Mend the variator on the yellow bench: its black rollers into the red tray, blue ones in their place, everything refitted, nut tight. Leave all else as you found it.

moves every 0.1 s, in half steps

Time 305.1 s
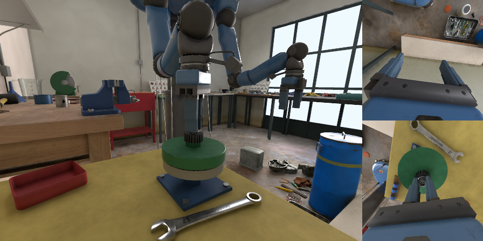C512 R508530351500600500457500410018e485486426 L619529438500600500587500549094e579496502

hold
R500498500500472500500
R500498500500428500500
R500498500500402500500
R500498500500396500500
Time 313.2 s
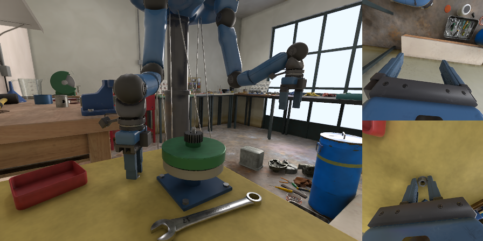C512 R469566360500600500513500599027e470493439 L619529438500600500587500549094e579496502

hold
hold
hold
R499490502
R499480502500502500500
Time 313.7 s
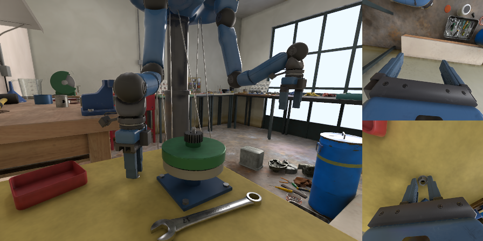C512 R469564360500600500513500599027e470493439 L619529438500600500587500549094e579496502

R500466500500516500500
R502454501500528500500
R506450501500534500500
R512450499500536500525
R519450495500536500500
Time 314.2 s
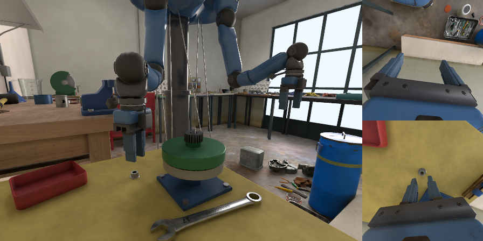C512 R471552359499600500541501591027e470494440 L619529438500600500587500549094e579496502

R525452493500534500500
R527454494500534500500
R527454494500534500500
R529456493501534498500
R532460492501536498500
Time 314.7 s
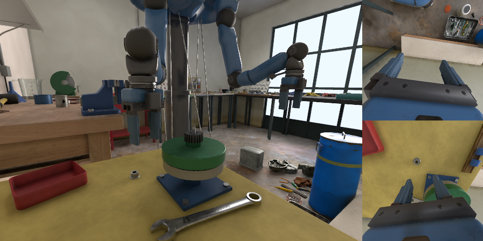C512 R478539357500600500568500573052e473493437 L619529438500600500587500549094e579496502

R536464492500536500500
R541468492500534500500
R544470489500534500500
R544472489500536500500
R543472491500536500500
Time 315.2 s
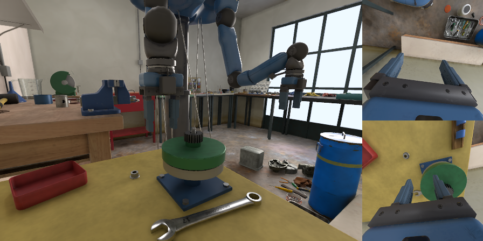C512 R490531355499600500589501546052e477490432 L619529438500600500587500549094e579496502

R543474491500534500500
R546480490501534498500
R549486489501536498500
R551494489500536500500
R551498489500534500500
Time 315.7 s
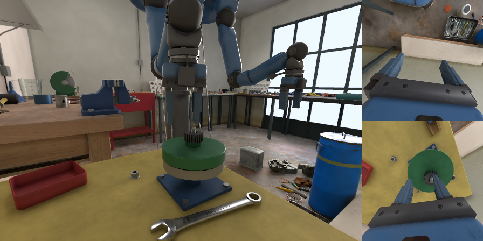C512 R503527352499600500599501514052e482487427 L619529438500600500587500549094e579496502

R541502492500526500500
R527504492498518499500
R512504497498510499500
hold
hold
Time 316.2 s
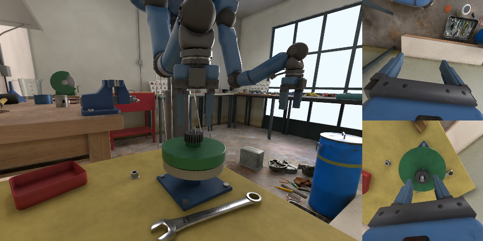C512 R509528350499600500600501502052e485485425 L619529438500600500587500549094e579496502

R499512502
R499524502
R499532502
R500534500
R500528500
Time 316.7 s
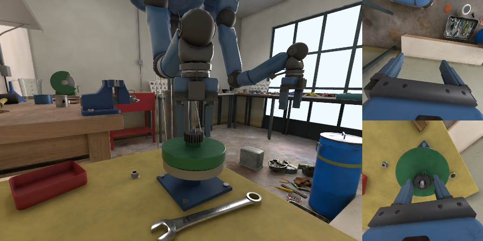C512 R509535350500600500600500502052e485486426 L619529438500600500587500549094e579496502

R499518502
R499508502
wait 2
R500498500500500500460
R500498500500500500460
R500500500500500500460
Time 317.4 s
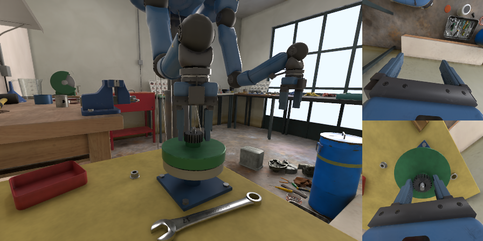C512 R508536351500600500600500502052e485486427 L619529438500600500587500549094e579496502

hold
hold
R500498500500500500460
hold
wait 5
R500486500
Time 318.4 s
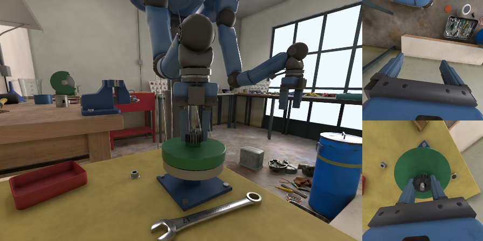C512 R508537351499600500600501502039e485486427 L619529438500600500587500549094e579496502

R500472500
R500460500
R497454503
R477460512
R456476520
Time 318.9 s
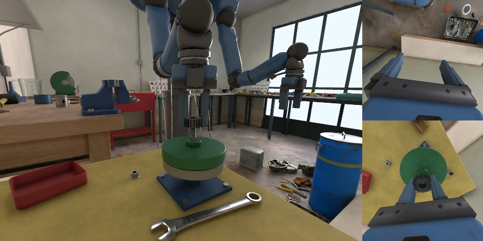C512 R507527351500600499600500502039e484486426 L620529438500600500587500549094e579496502

R435502528
R422524533
R419542536
R422550533
R427554531
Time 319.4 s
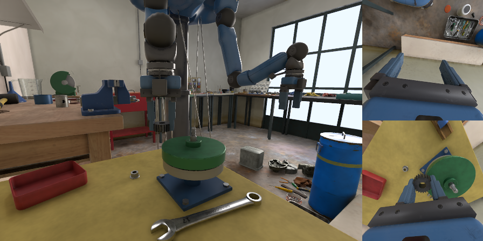C512 R486534360500600500600500502039e475493437 L619529438500600500587500549094e579496502

R429556532
R430560530
R430560530
R430562530
R433560529
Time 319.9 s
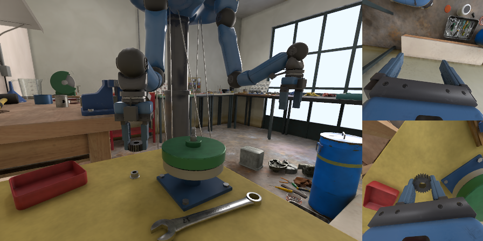C512 R467551368500600500600500502039e469497448 L619529438500600500587500549094e579496502

R440556528
R450550524
R469538515
R487526505
R497512501
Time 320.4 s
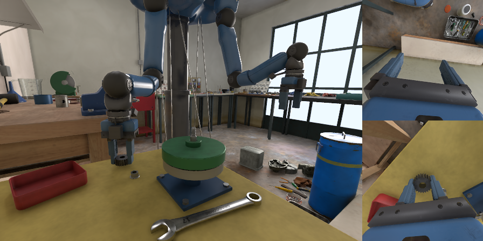C512 R456564373500600500600500502039e467498452 L619529438500600500587500549094e579496502

R500502500
hold
hold
R500502500
R500508500
R500510500
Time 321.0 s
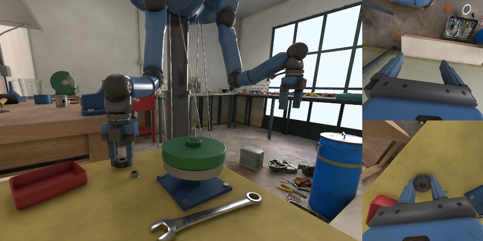C512 R456565373500600500600500502039e467498452 L619529438500600500587500549094e579496502

R500508500
R500504500
R500500500500500500510
hold
hold
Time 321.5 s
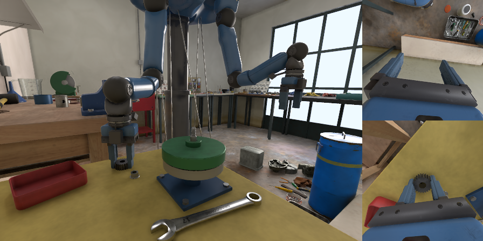C512 R456566373500600500600501502040e467498452 L619529438500600500587500549094e579496502

hold
hold
hold
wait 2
R499482502
R503462499
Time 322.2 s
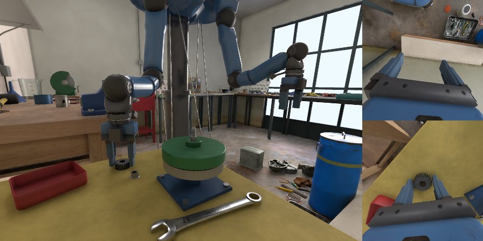C512 R456565373500600500600500502049e467498452 L619529438500600500587500549094e579496502

R518448493
R538440484
R560436474
R573434469
R578434467
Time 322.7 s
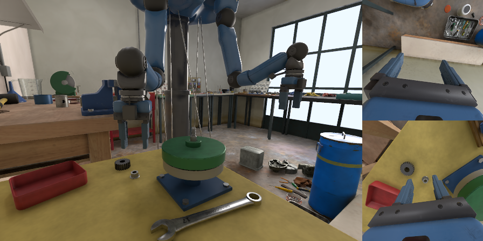C512 R470547367499600499600501502049e470497448 L619529438500600500587500549094e579496502

R579434465
R581436465
R581438465
R582442466
R585450465
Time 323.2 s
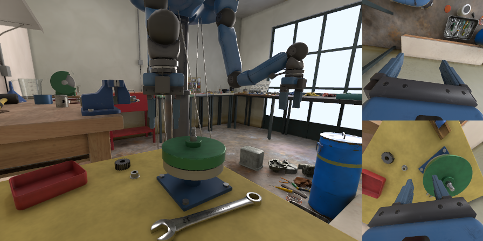C512 R493530357499600500600501502049e477492435 L619529438500600500587500549094e579496502

R583468464
R578484467
R557496475
R535504485
R516504494
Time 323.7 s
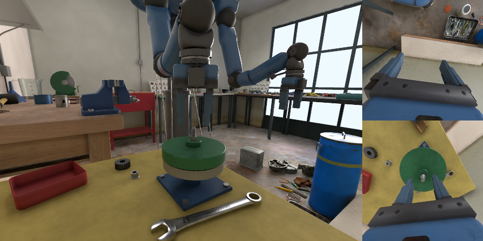C512 R509528351499600500600501502049e485485426 L620529438500600500587500549094e579496502

hold
hold
hold
R498510499
R498520499
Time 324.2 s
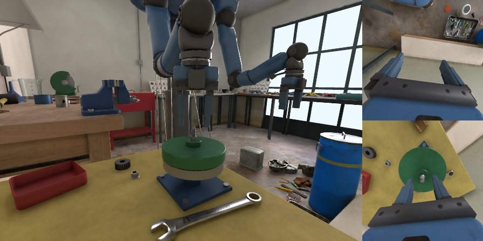C512 R508529351500600500600500502049e485485426 L619529438500600500587500549094e579496502

R497532501
R499542502
R500540500
R500530500
R500520500
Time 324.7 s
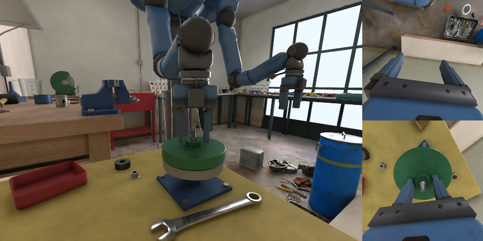C512 R508538351499600500600501502049e485486427 L619529438500600500587500549094e579496502

R499514502
hold
R500502500
R500500500500500500460
R500498500500500500460
R500498500500500500460
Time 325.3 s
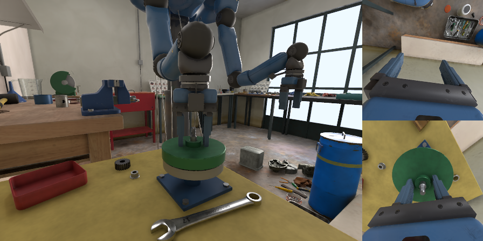C512 R508540351499600500600501502049e485486427 L619529438500600500587500549094e579496502

hold
R500500500500500500460
hold
hold
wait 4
R500490500
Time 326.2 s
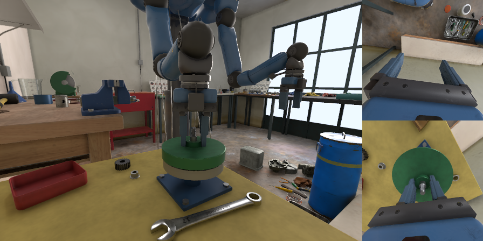C512 R508540351499600500600501502037e485486427 L619529438500600500587500549094e579496502

R500480500
R500466500
R500454500
R500450500
R499448502
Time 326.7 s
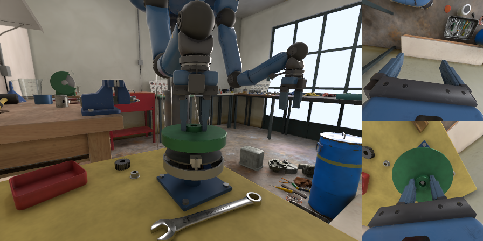C512 R508529351500600500600500502037e485486426 L619529438500600500587500549094e579496502

R494442499
R484440493498500499500
R458460482
R434484471502500501500
R422498468
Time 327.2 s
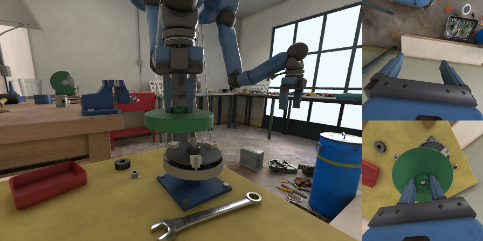C512 R498519346500600500600500502037e482483422 L620529438500600500587500549094e579496502

R423502466
R427514468
R430526471
R433536473
R438544473
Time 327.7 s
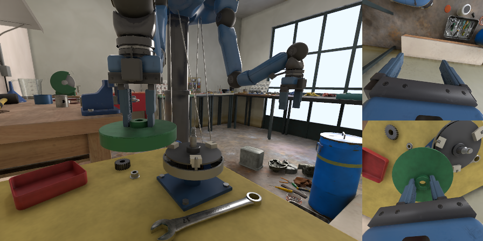C512 R478526337500600500600500502037e474480417 L619529438500600500587500549094e579496502

R451558478
R463568484
R474576491
R481578494
R487578494
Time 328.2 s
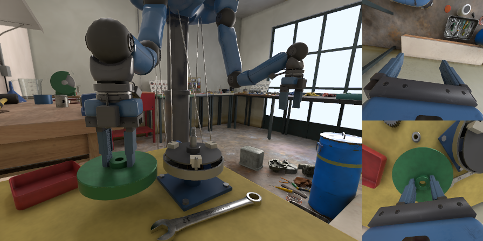C512 R469547334500600500600500502037e470478413 L619529438500600500587500549094e579496502

R489572495
R495554498
R498534499
R500516500
hold
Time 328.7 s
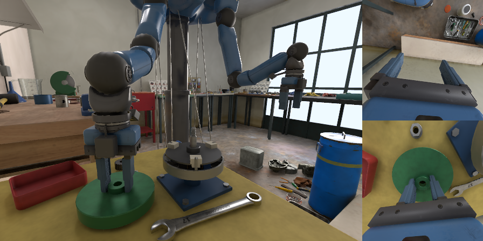C512 R468558333499600500600501502037e469474409 L619529438500600500587500549094e579496502

hold
hold
R501502503
R502506501
R502508501
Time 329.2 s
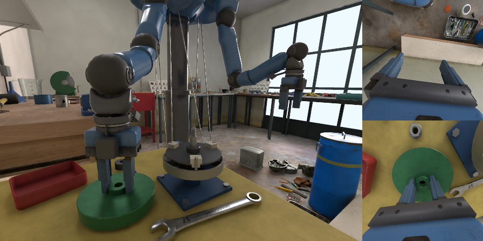C512 R468559333499600500600501502037e469473409 L619529438500600500587500549094e579496502

R500508500
hold
R500500500500500500510
R500500500500500500509
hold
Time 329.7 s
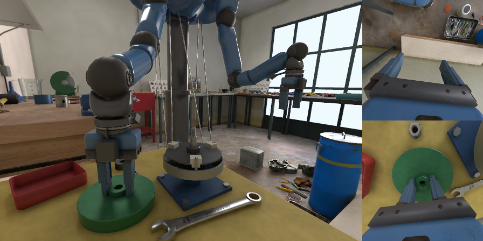C512 R468560333499600500600501502044e469472407 L619529438500600500587500549094e579496502

hold
hold
hold
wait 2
R500486500
R504472502
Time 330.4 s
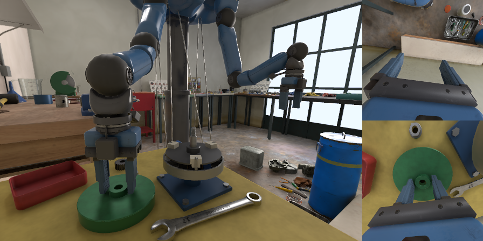C512 R468558333499600500600501502046e469473408 L619529438500600500587500549094e579496502

R516454507
R530438515
R547426523
R561422529
R571428531
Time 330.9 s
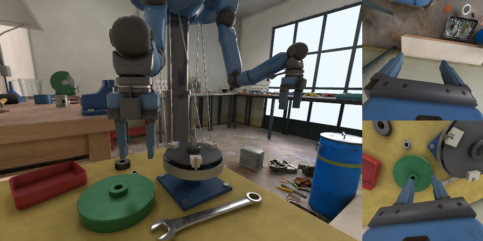C512 R480540338499600499600501502046e474481418 L619529438500600500587500549094e579496502

R575434533
R581440535
R582450536
R582466536
R577484534
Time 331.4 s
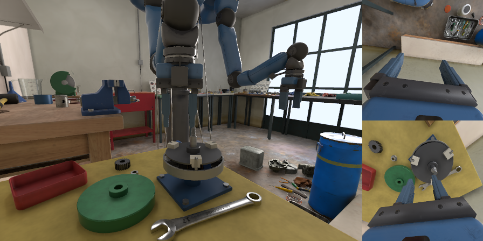C512 R502527348499600500600501502046e482484423 L619529438500600500587500549094e579496502

R557498525
R535504515
R515502506
hold
hold
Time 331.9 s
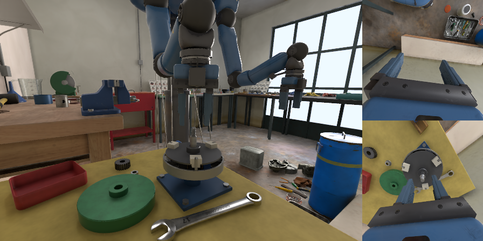C512 R508527351499600500600501502046e485485425 L619529438500600500587500549094e579496502

R500500500
R500502500
R500512500
R500528500
R500544500
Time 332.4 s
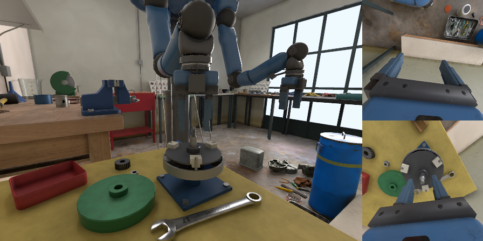C512 R509532351499600500600501502046e485485426 L620529438500600500587500549094e579496502

R498552499
R497550501
R499542502
R500530500
R500518500
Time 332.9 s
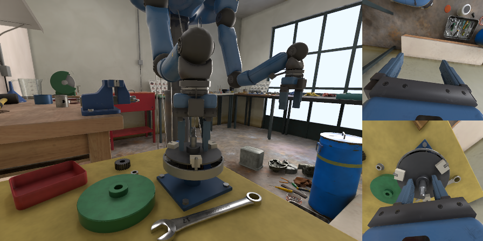C512 R508543351499600500600501502046e485486427 L619529438500600500587500549094e579496502

R500508500
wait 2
R500498500500500500460
R500500500500500500460
R500500500500500500460
hold
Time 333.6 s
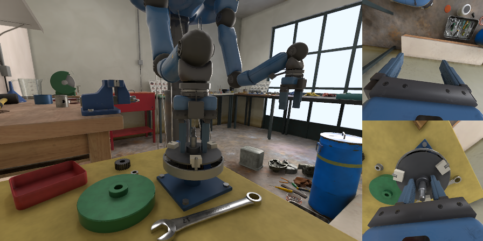C512 R508544351499600500600501502034e485486427 L619529438500600500587500549094e579496502

R500498500500500500460
hold
hold
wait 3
R500484500
R500468500
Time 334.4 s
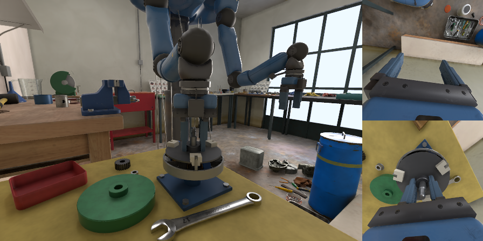C512 R508542350499600500600501502033e485486427 L619529438500600500587500549094e579496502

R500452500
R500442500
R500436500
R498438505
R484450521
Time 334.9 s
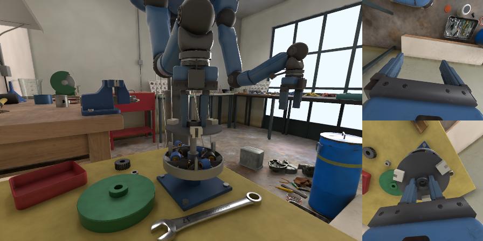C512 R508527351500600500600500502033e485485426 L619529438500600500587500549094e579496502

R470466539498500499500
R456480555490502498500
R448492564485500495500
R446506568490500498500
R448518564
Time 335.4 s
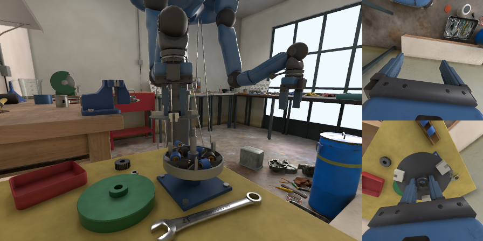C512 R495525367502600491600498501033e478495443 L619529438500600500587500549094e579496502

R452534560505500502500
R456548555512500503500
R463560545512500503500
R471570537510500502500
R479576528
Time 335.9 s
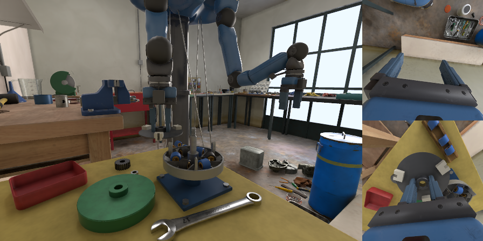C512 R485542380500600500600500501033e473499456 L619529438500600500587500549094e579496502

R486580518
R489580515
R492574514
R495556507
R497536503
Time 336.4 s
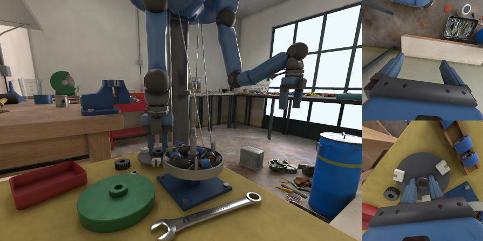C512 R482561383500600500600500501033e472499462 L619529438500600500587500549094e579496502

R500514500
hold
R500496500
hold
hold
R500500500
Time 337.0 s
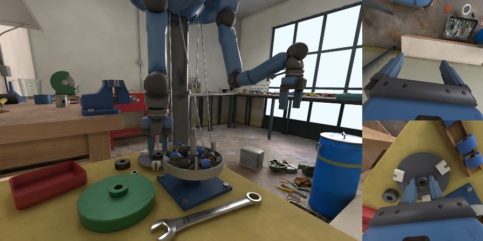C512 R482563383500600500600500501033e472499462 L619529438500600500587500549094e579496502

R500504500
R502508501
R502506501
R500502500
R500500500500500500510
R499500502500500500509
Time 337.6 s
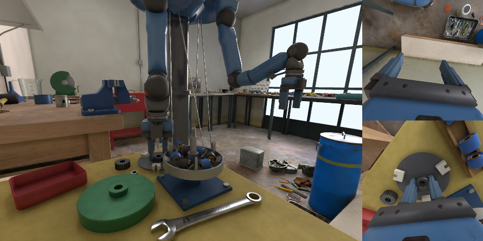C512 R482565383499600500600501501033e472499462 L619529438500600500587500549094e579496502

hold
hold
hold
hold
hold
hold
